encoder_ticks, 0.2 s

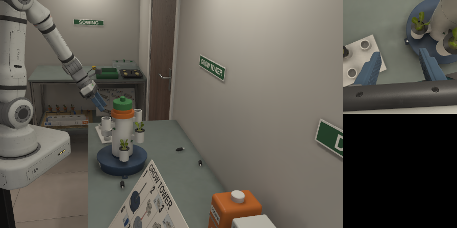R joints -81 4 141 115 -33 114, 229 351 1030, 53 21 -82, 37 -93 0, 58. Torso joints 527. Base. Camera 899 -809 1509, -26 90 -36, 95 30 6
1132,2091,3652,3360,1676,3345,58,527,0,0,2048

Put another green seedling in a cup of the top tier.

1155,2104,3654,3269,1761,3317,58,527,0,0,2048
